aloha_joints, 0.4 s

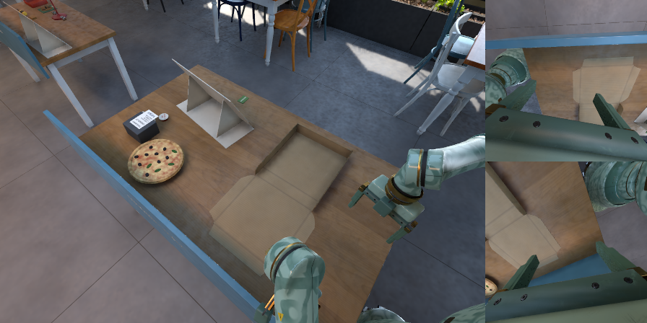R joints 115 3 -85 78 143 -110 21, 465 74 313, -1 15 -99, -100 -2 1, 110. L joints 111 64 -80 97 154 -131 -5, 473 345 313, 1 -17 -99, 100 2 0, 110. Torso joints 300. Base. Camera 437 502 924, 49 -34 -80, -56 -83 0
[1.932, 1.118, -1.397, 1.690, 2.680, -2.281, -0.081, 1.00, 2.006, 0.050, -1.485, 1.362, 2.492, -1.917, 0.373, 1.00, 0.300, 0.000, 0.000, 0.000]

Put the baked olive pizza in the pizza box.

[1.933, 1.117, -1.397, 1.690, 2.680, -2.281, -0.079, 1.00, 2.006, 0.052, -1.485, 1.363, 2.492, -1.917, 0.373, 1.00, 0.300, -0.011, 0.094, -0.085]
